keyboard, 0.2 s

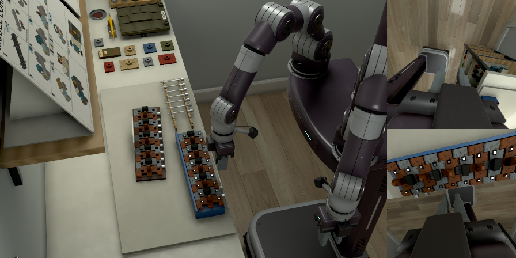R 81 1250 1053, -1 100 -1, -22 1 98, 18. L 348 1187 748, 0 100 1, -98 0 -20, 30. Base. Camera 1331, 0 72 69, 100 0 0

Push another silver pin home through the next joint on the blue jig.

R> a16 w57
